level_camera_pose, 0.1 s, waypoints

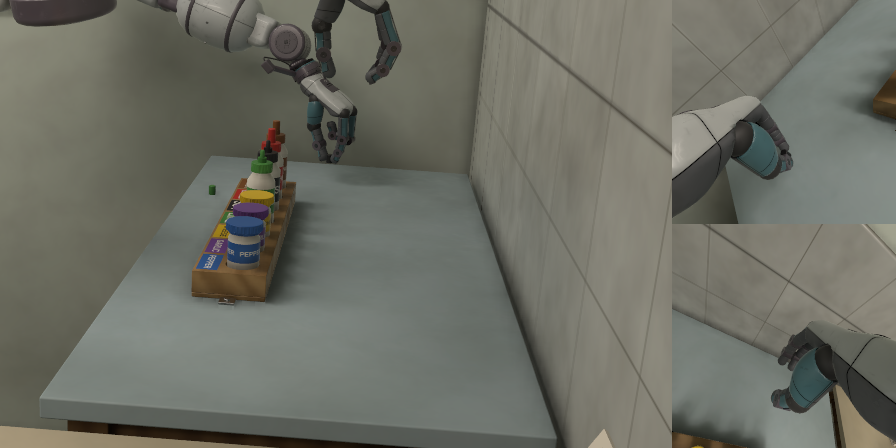R 38 217 1522, 0 100 0, 99 0 -17, 46, tips 21 24 153, 34 91 154, 9 91 154. L 19 490 2127, 2 100 -1, -90 2 43, 0, tips 21 -43 153, 24 -71 155, 9 -54 87. Base. Camera 554, 2 29 96, 100 -7 0
R509554631500600500599500483046t500500500i500500500m500500500 L505622782502600499410502543000t500500500i500500500m500500500 B500500500

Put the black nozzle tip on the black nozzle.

R509554630499600500598501483047 L499601763502600498409503542001t501492498i501508498m500500494
